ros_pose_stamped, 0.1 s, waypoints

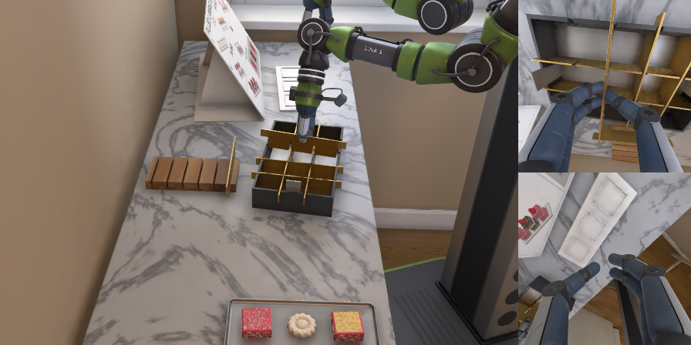R 278 -458 1021, 0 0 -100, -91 -42 0, 12, tips 0 -15 145, 12 14 146, -12 14 146. L 445 -103 941, 1 -13 -99, 48 87 -11, 0, tips 0 7 144, 12 -7 146, -12 -7 146. Base. Camera 909 1014 1725, -24 -77 -59, -95 30 0
right_pose: {position: {x: 0.2783, y: -0.4576, z: 1.0207}, orientation: {x: -0.842, y: 0.539, z: 0.000, w: 0.002}}
right_gripper: {position: 0.0118}
right_thumb: {thumb_x: 0.0000, thumb_y: -0.0151, thumb_z: 0.1450}
right_index: {index_x: 0.0115, index_y: 0.0137, index_z: 0.1463}
right_middle: {middle_x: -0.0115, middle_y: 0.0138, middle_z: 0.1464}
left_pose: {position: {x: 0.4453, y: -0.1033, z: 0.9415}, orientation: {x: 0.244, y: 0.968, z: -0.061, w: 0.019}}
left_gripper: {position: 0.0000}
left_thumb: {thumb_x: 0.0000, thumb_y: 0.0065, thumb_z: 0.1440}
left_index: {index_x: 0.0115, index_y: -0.0068, index_z: 0.1459}
left_middle: {middle_x: -0.0115, middle_y: -0.0069, middle_z: 0.1459}
base: {forward: 0.0000, left: 0.0000, turn_left: 0.000}

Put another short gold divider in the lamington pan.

right_pose: {position: {x: 0.2778, y: -0.4575, z: 1.0209}, orientation: {x: -0.843, y: 0.539, z: 0.003, w: -0.001}}
right_gripper: {position: 0.0107}
right_thumb: {thumb_x: 0.0000, thumb_y: -0.0152, thumb_z: 0.1449}
right_index: {index_x: 0.0115, index_y: 0.0122, index_z: 0.1463}
right_middle: {middle_x: -0.0115, middle_y: 0.0123, middle_z: 0.1464}
left_pose: {position: {x: 0.4403, y: -0.1003, z: 0.9309}, orientation: {x: 0.244, y: 0.968, z: -0.062, w: 0.021}}
left_thumb: {thumb_x: 0.0000, thumb_y: -0.0195, thumb_z: 0.1280}
left_index: {index_x: 0.0115, index_y: 0.0165, index_z: 0.1330}
left_middle: {middle_x: -0.0115, middle_y: 0.0170, middle_z: 0.1320}
base: {forward: 0.0005, left: 0.0000, turn_left: 0.000}
